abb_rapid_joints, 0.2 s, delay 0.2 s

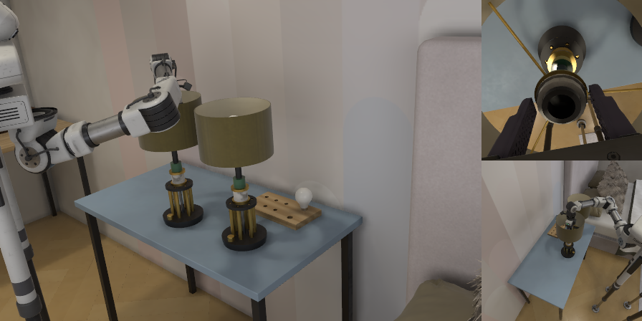R joints 37 103 -75 109 107 -99 -125, 662 154 347, 1 0 -100, 36 -93 0, 59. Torso joints 670. Base. Camera 219 -1377 802, 39 85 -35, 89 -44 -8
MoveAbsJ [36.7,103.1,-74.9,109.2,106.9,-99.1,-125.3], vmax, fine, tool0;
g_MoveTo 58.7;
Set_torso [669.9];
Set_base [0.0,0.0,0.0];

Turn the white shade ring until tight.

MoveAbsJ [36.0,100.5,-73.1,109.1,105.2,-101.6,-160.7], vmax, fine, tool0;
